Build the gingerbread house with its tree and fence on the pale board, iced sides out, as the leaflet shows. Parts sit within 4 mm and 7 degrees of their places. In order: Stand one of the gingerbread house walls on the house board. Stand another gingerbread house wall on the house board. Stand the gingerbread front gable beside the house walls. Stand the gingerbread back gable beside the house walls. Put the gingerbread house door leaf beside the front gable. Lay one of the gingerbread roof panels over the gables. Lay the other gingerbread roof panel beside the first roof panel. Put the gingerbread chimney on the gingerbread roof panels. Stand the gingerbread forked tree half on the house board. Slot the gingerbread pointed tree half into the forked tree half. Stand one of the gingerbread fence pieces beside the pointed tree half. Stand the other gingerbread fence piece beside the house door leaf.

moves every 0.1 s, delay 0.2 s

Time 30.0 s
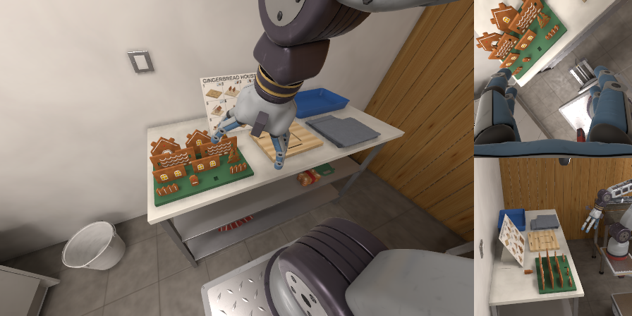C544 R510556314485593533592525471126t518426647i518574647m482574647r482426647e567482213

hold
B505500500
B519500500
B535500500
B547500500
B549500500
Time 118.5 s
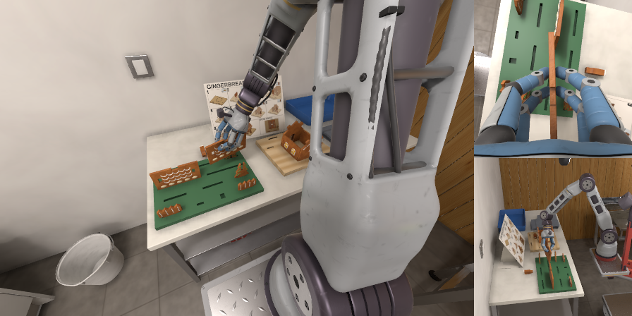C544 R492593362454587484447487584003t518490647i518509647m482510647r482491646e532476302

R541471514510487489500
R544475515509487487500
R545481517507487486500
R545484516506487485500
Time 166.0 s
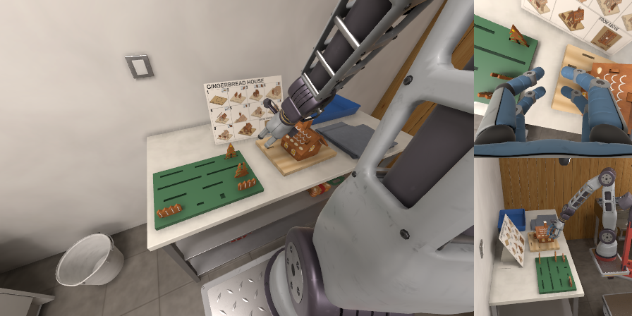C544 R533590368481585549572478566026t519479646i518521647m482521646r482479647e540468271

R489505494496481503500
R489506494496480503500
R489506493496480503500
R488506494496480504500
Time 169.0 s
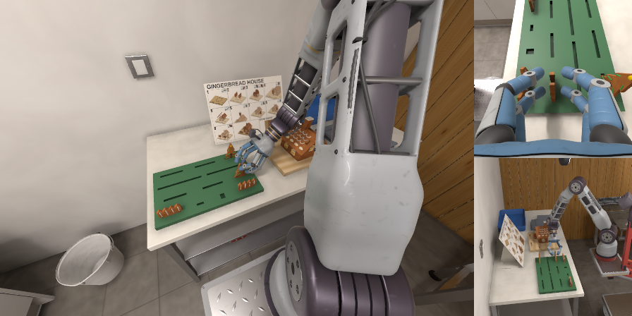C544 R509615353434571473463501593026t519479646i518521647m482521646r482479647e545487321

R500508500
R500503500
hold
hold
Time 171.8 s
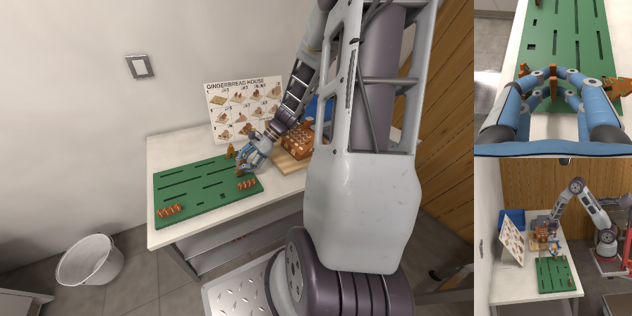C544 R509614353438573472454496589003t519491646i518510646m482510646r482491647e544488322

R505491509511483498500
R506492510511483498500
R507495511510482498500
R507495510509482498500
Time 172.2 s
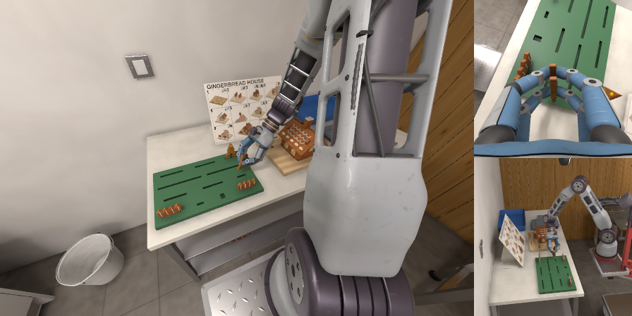C544 R511609357446579470435484574003t519491646i518510646m482510646r482491647e542485317

R506496511509482497500
R506496510509482497500
R506497510508482497500
R506497510507481497500
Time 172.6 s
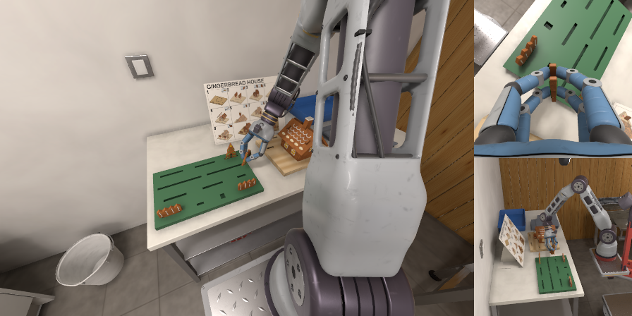C544 R515607361457585469418478553003t519491646i518510646m482510646r482491647e540484317

R506497510507481497500
R506497510506481497500
R506498510506481497500
R506499510505480497500
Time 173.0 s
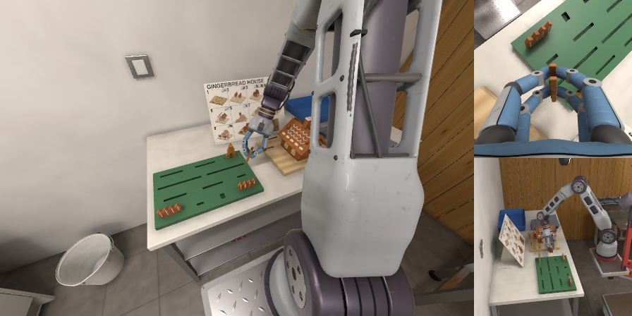C544 R518606365469589468407477527003t519491646i518510646m482510646r482491647e538484317

R506498510505480497500
R506499510505481497500
R505498509505481496500
R506499509504481496500
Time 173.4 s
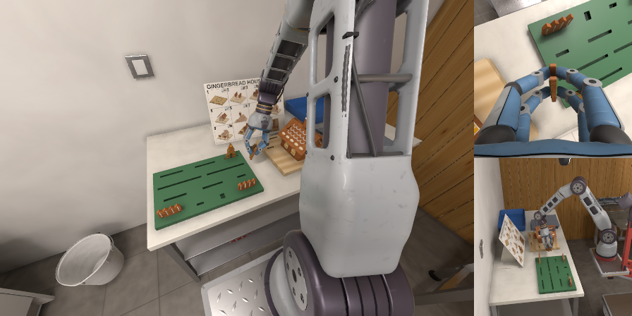C544 R520606369481593467402480499003t519491646i518510646m482510646r482491647e536485318

R506499509503480496500
R506499510502480496500
R505499509502480495500
R506498510502480495500
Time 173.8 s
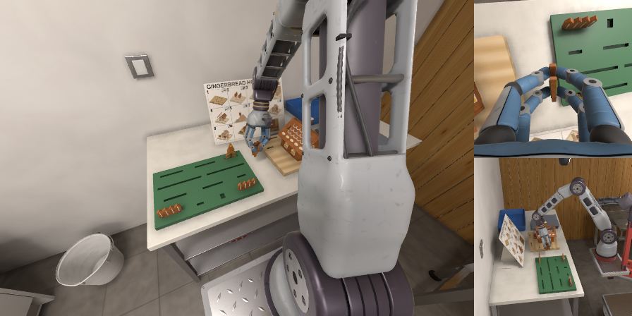C544 R523606373495595469405486471003t519491646i518510646m482510646r482491647e534486319

R505499509501480496500
R505499509500481496500
R506500509500481495500
R506499510500480495500
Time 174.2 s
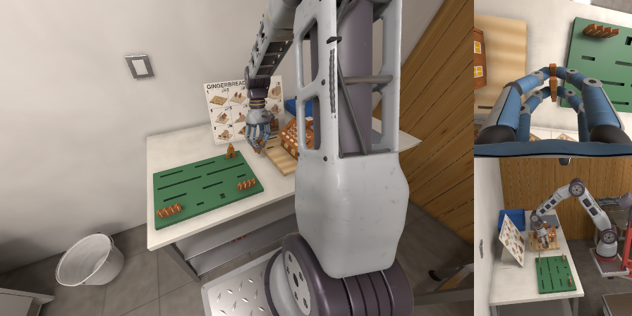C544 R526605376509595471416491446003t519491646i518510646m482510646r482491647e531487320

R505500510500480495500
R506499510499480494500
R506500509499481494500
R506500509498481494500
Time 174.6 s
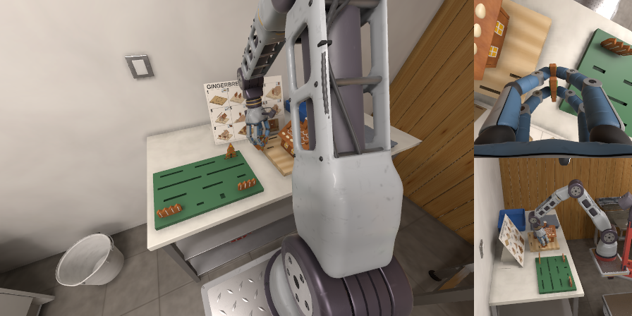C544 R529605381523594475434496425003t519491646i518510646m482510646r482491647e528488322

R506500509497481494500
R506500510496481494500
R506500510496481493500
R507500511496481493500
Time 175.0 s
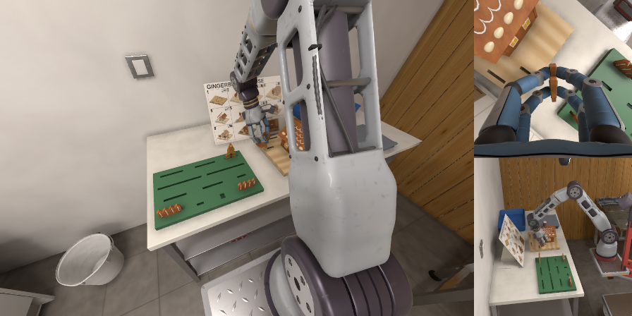C544 R532605384537591480456498410003t519491646i518510646m482510646r482491647e525490323

R507501511496481493500
R507501511495482493500
R507501510495482493500
R507502511494482492500
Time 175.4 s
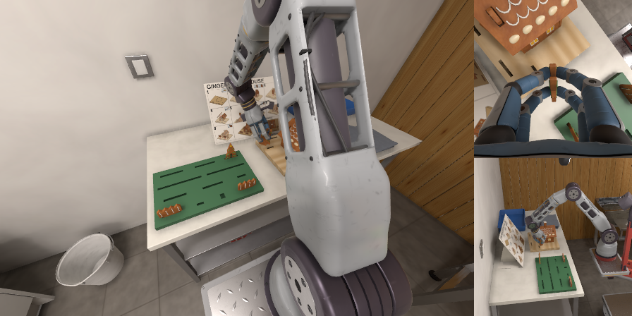C544 R535605389549586486481495402003t519491646i518510646m482510646r482491647e523492325

R508502511494482492500
R508504512493483492500
R508503511493483492500
R507506512492483491500
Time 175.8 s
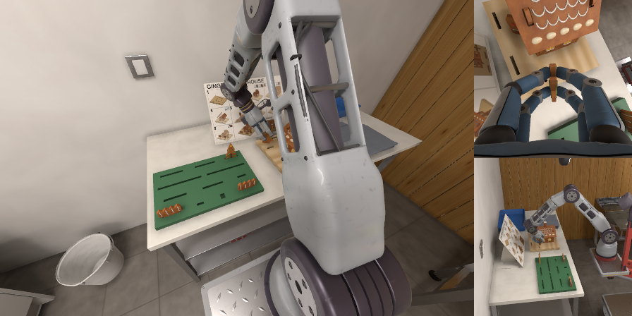C544 R539605394561579492505487401003t519491646i518510646m482510646r482491647e520494328

R507506511492484492500
R505505508495490495500
R502502503498496498500
hold
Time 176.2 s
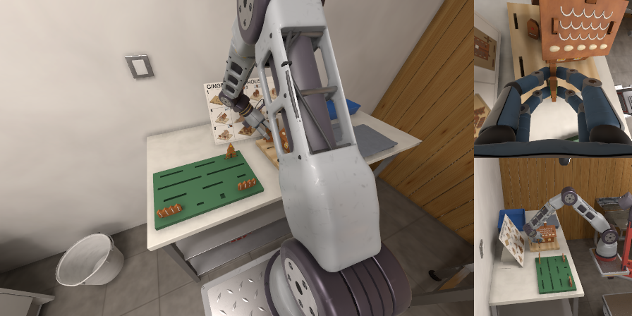C544 R542607398570572498524474407003t519491646i518510646m482510646r482491647e518498331

hold
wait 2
R502506502496494497500
R503512504492489494500
R502518504491488493500
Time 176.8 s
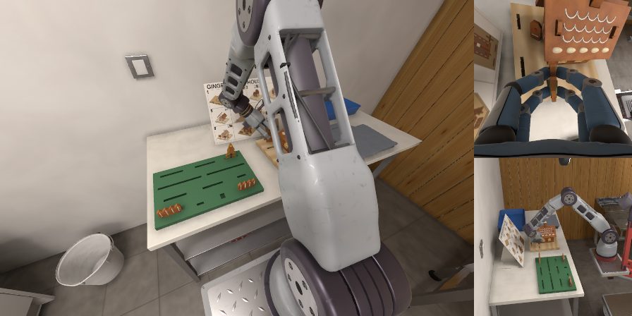C544 R542608399570571499526473407003t519491646i518510646m482510646r482491647e517499332

R501517502493491494500
R500512500496495497500
R500505500499498499500
hold
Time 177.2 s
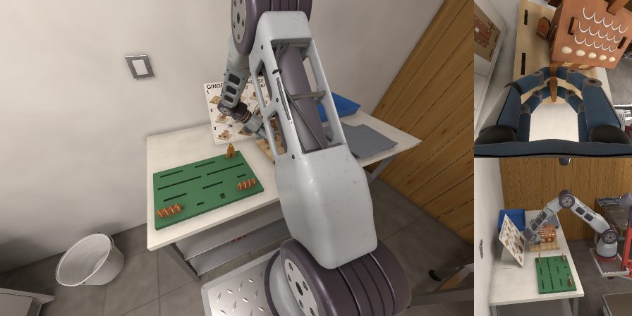C544 R543613400576565502536461415003t519491646i518510646m482510646r482491647e515504336

hold
hold
R500504500
R500507500
R500509500
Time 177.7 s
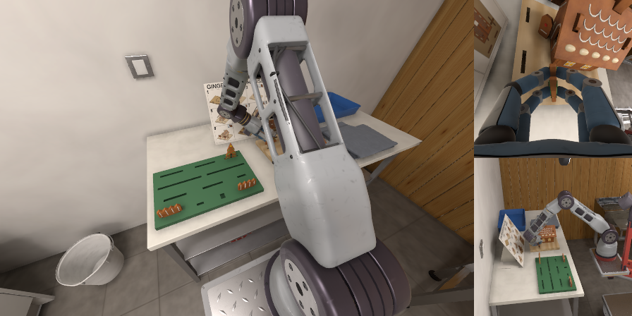C544 R543615400576565503537460416003t519491646i518510646m482510646r482491647e514505336

R500507500
R499505501
R499503503
R498502504
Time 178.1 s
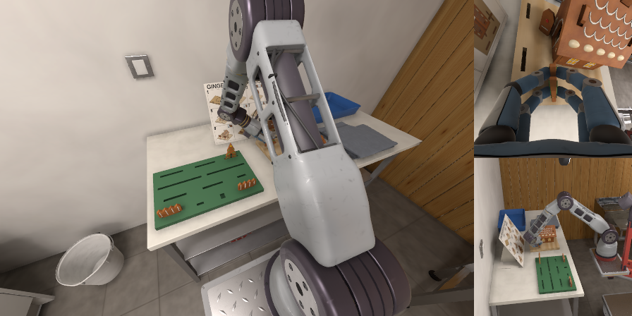C544 R543618400576565503537460416003t519491646i518510646m482510646r482491647e514506338

R499501503
R499501500505500502500
R501500497510500505500t500508497m500486494r500512494
R503500494515500507500
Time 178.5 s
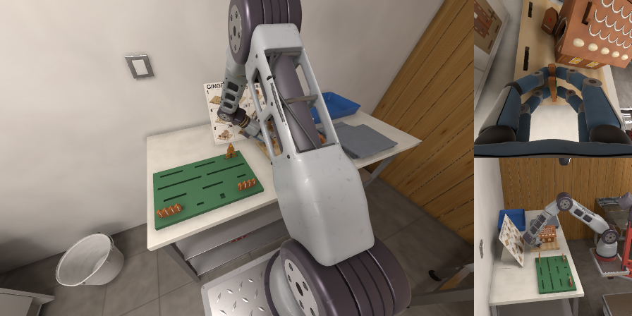C544 R543618401576565502537460416003t519491646i518510646m482511646r482492647e514507339

R504500493517500508500
R504501492516500508500
R503502493515500507500
R502503494511501505500
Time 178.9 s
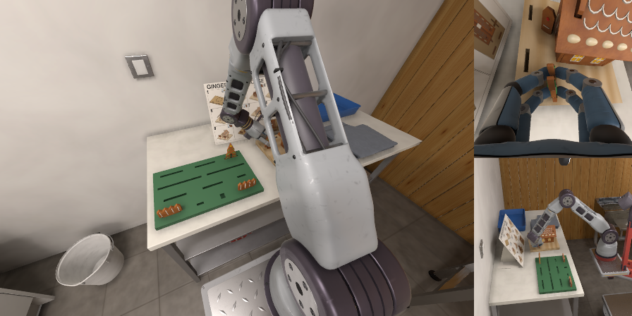C544 R543619400571569515539479410003t519490646i518510646m482511646r482492646e516501334

R502502496507501503500
hold
R500500499501500501500
hold
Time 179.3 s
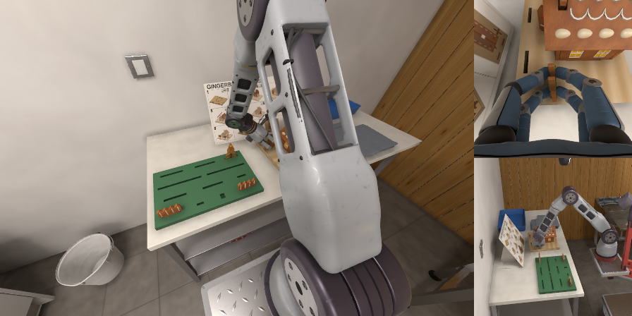C544 R544620397566571525539496408003t519491646i518510646m482511646r482492646e518497330

hold
hold
R500501500
R500503500
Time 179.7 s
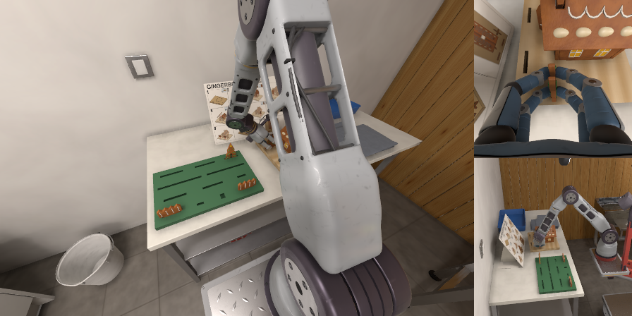C544 R544620397566571526539497408003t519491646i518510646m482510646r482491647e518496329

R500504500
R500503500
hold
hold
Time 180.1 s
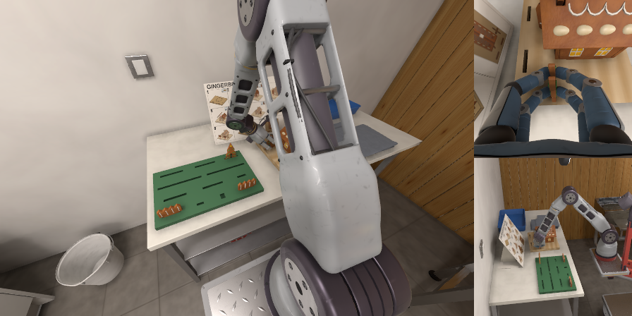C544 R544621397566571526539497408003t519491646i518510646m482510646r482491647e518497330

hold
Rt500504498i500494498m500493497r500507497
Rt500499500i500499500m500499500r500501500
Ri500501500m500501500r500499500
hold
Rt500499500i500501500m500501500r500499500
Ri500501500
Rt500495500i500505500m500505500r500495500
Rt500494500i500506500m500506500r500493500
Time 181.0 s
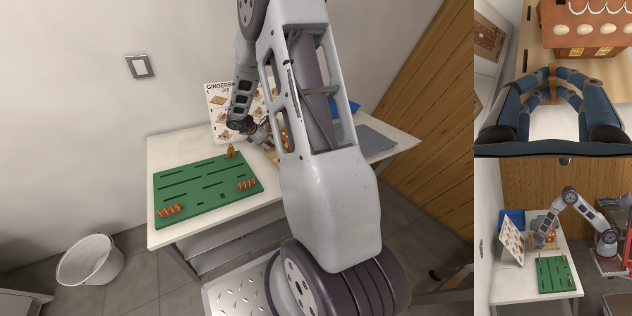C544 R544621397566571526539497408007t519489647i518512646m482512646r482489647e518497330

hold
Rm500502500
hold
hold
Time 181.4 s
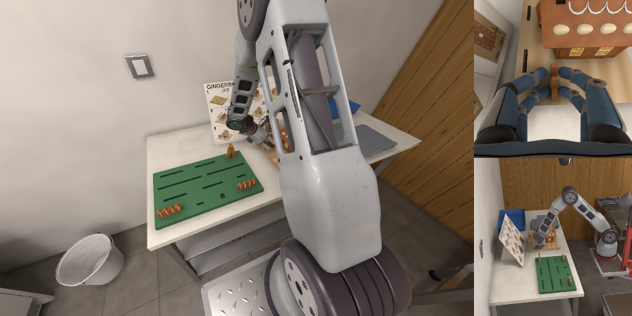C544 R544621397566571526539497408018t519483647i518517647m482517646r482484647e518497330

hold
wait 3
R500492500
R500482500
R500471499
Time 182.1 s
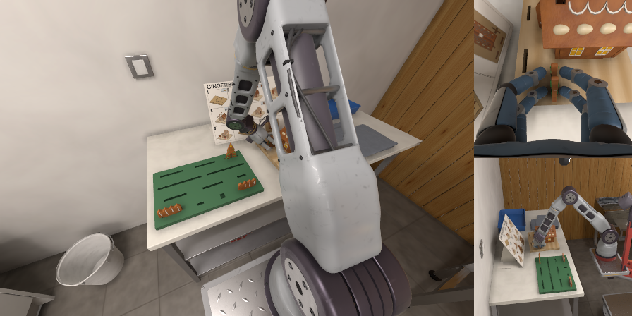C544 R544621397566571526539497408020t519482647i518518647m482518647r482482647e518497330

R500465500
R499458499
R495456498499500501500
R478465493498500504500
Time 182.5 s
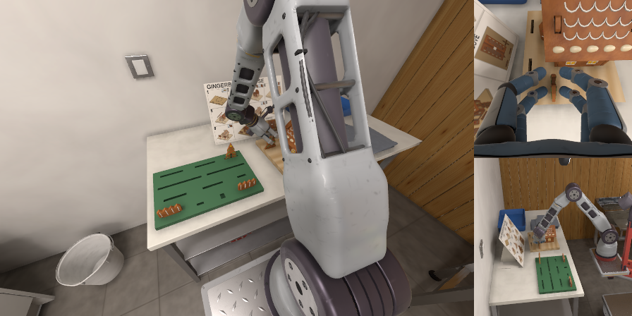C544 R544609397565571526540497408020t519482647i518518647m482518647r482482647e520492324

R460479488497501507500
R448493483497501508500
R446500482497501509500
R447505483497501509500
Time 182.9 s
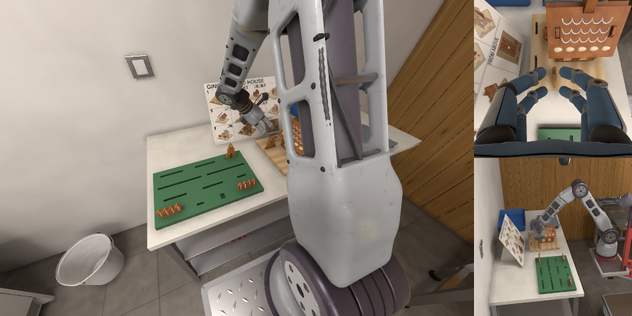C544 R533597394561576524539497408020t519482647i518518647m482518647r482482647e520485314

R451505485497502509500
R456506486497501508500
R462505488498501506500
R469504489498501505500
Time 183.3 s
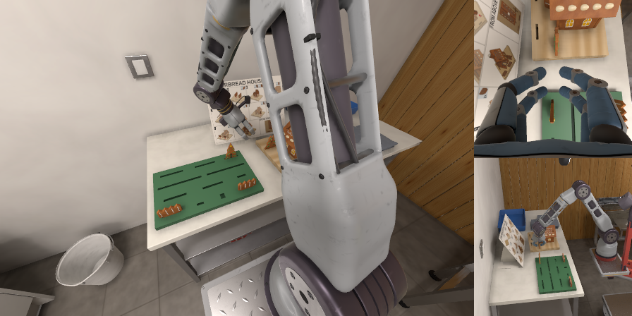C544 R512598387552583520538499407020t519482647i518518647m482518647r482482647e513484311

R475503492
R485502495499500502500
hold
hold
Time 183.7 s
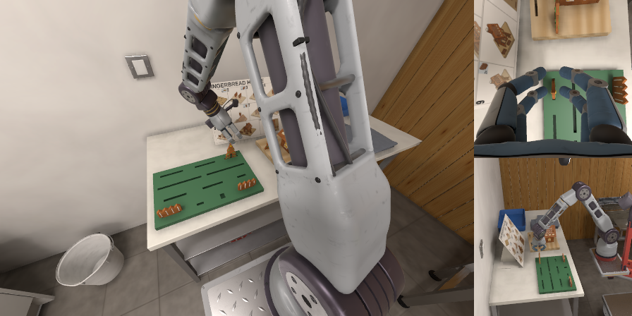C544 R500600383547586518537499407020t519482647i518518647m482518647r482482647e509485309

hold
R501501500
R501504500501500501500
R501513500
R500520500
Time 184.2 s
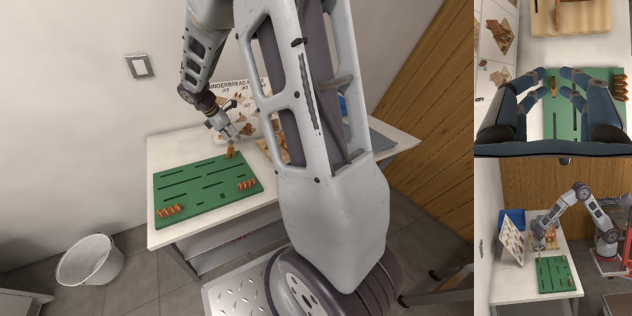C544 R500600383547587518537499407020t519482647i518518647m482518647r482482647e508485309

R500519500
R500511500
R500505500
hold
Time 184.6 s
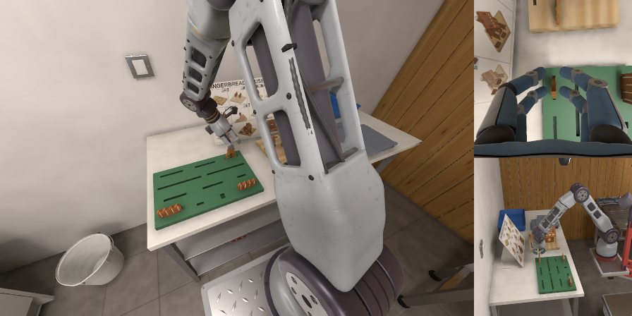C544 R500607383546587518537500407020t519482647i518518647m482518647r482482647e507487312

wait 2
Rt500504500i500497500m500497500r500504500
Rt500505500i500495500m500495500r500506500
Rt500505500i500495500r500506500
Rt500505500i500495500m500495500r500506499
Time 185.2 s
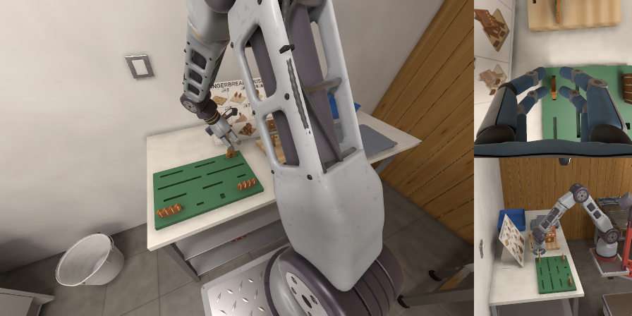C544 R500608383546587518537500407018t519483647i518517647m482517646r482483647e506488313

Rt500505500i500495500m500495500r500506499
Rt500505500i500495500m500495500r500506500
Rt500505500i500495500m500499500r500501500
Rt500504500i500495500r500500499
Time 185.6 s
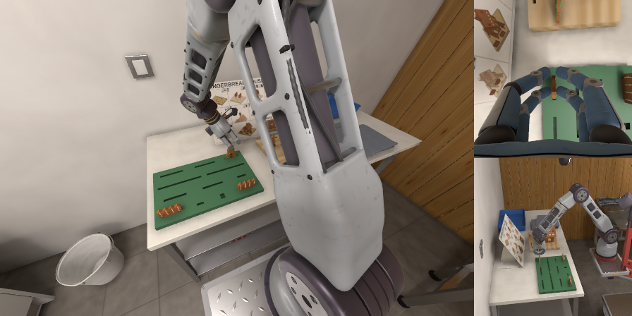C544 R500608383546587518537500407005t519490647i518511647m482512647r482490647e506488313

Rt500501499i500497499m500495498r500505498
Rt500504497i500493496m500490496r500511496
Rt500503498i500494497m500491497r500509497
Rt500502499i500497498m500493498r500507498
hold
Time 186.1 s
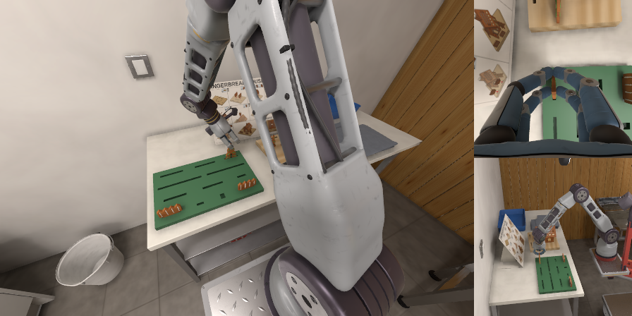C544 R500608383546587518537500407000t519494646i518507646m482511647r482491647e506488313

R500499500
R500494500r500507497
R500487500500501500500m500493497
R502478500500505500500
R505474501500510500500
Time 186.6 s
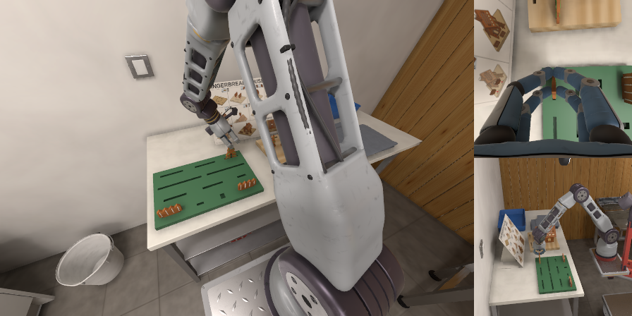C544 R500607383546587518537500407000t519494646i518507646m482511647r482491647e507487312

R511473504500515500500
R517476506499518500500
R521479507499519500500
R522483506500520500500
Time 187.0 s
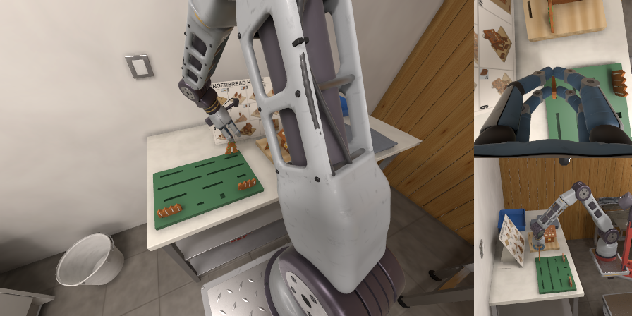C544 R502597383548587513526500403000t519494646i518507646m482511647r482491647e510485310

R522485506500520500500
R522487507500520500500
R522488507500520500500
R521489506500520499500
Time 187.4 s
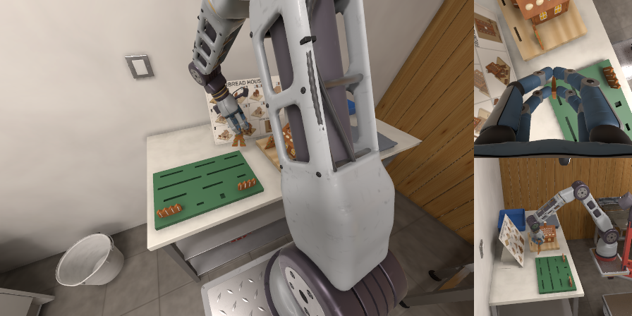C544 R510590385549587499498500400000t519494646i518507646m482511647r482491647e514485313

R521489506500520499500
R521489506500520500500
R522489507500520500500
R522490506500520500500
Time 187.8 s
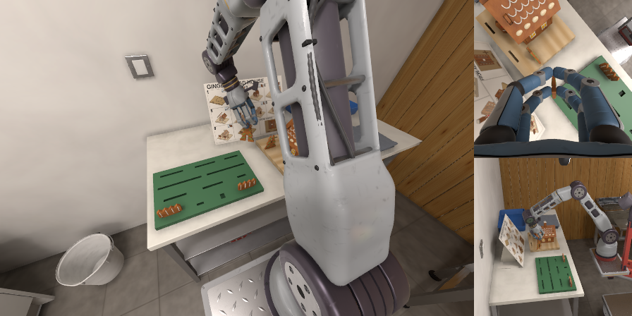C544 R519585388547587485471500404000t519494646i518507646m482511647r482491647e518487317

R522491506500520500500
R523490506500520500500
R523491507500519500500
R524490507500519500500
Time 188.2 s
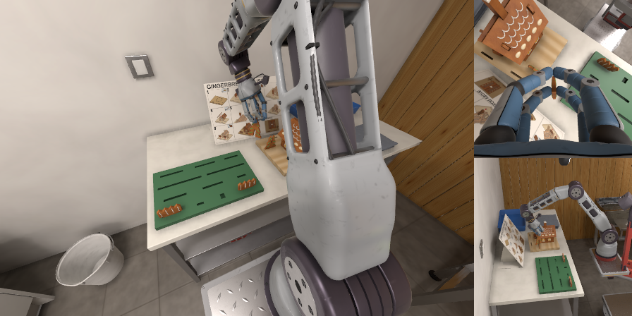C544 R528581390541587473445500416000t519494646i518507646m482511647r482491647e523489322

R526491507500520500500
R527493507500520500500
R528498507500520500500
R527505507500518500500
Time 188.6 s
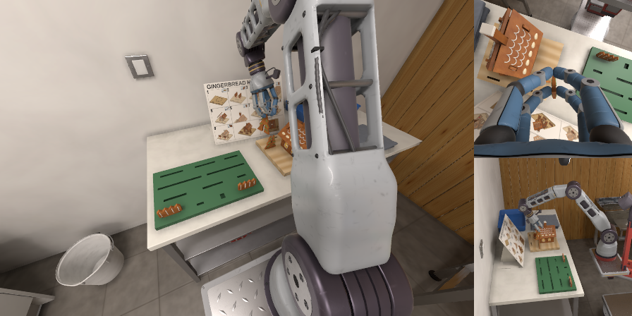C544 R537577392532587463424500435000t519494646i518507646m482511647r482491647e530491326

R519514505500514500500
R508519503500510500500
R502514501
R501506500
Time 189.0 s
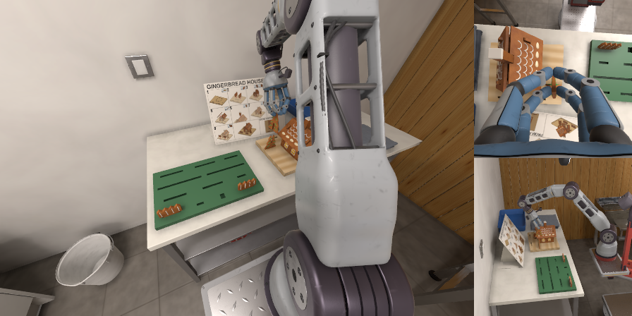C544 R547579394522587456411500455000t519494646i518507646m482511647r482491647e536495331

hold
hold
R499500500
hold
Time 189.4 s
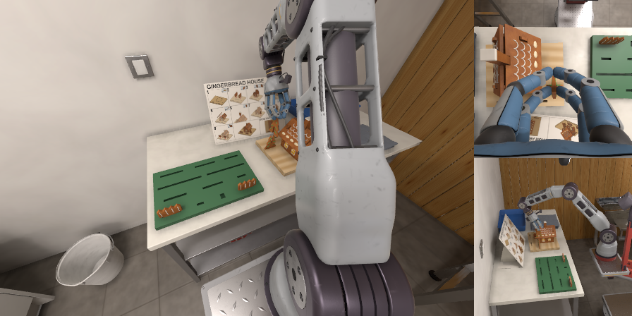C544 R548582394520587455409500459000t519494646i518507646m482511647r482491647e537497333

hold
R499505501500500499500
R499509502
R499511501
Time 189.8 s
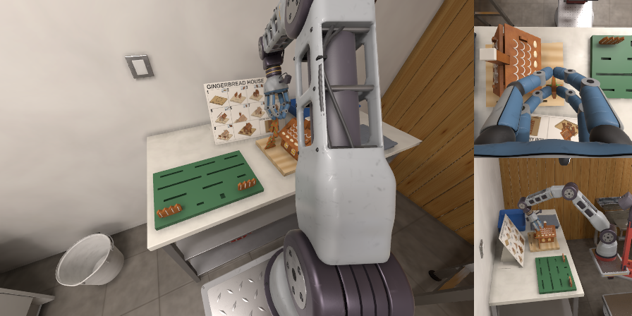C544 R547582394520587455409500459000t519494646i518507646m482511647r482491647e537497333

R500510500
R500511500
R500513500
R500515500
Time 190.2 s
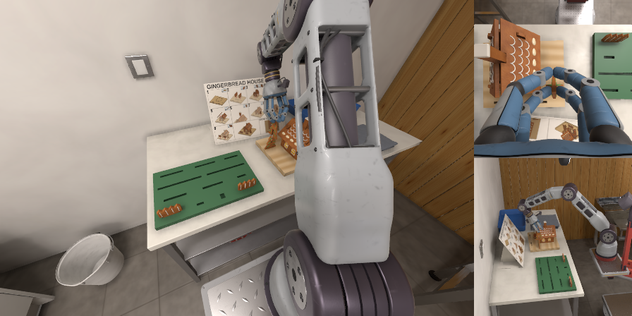C544 R547587395521587455409501459000t519494646i518507646m482511647r482491647e537498334

R500515500
R500514500
R500511500
R500510500
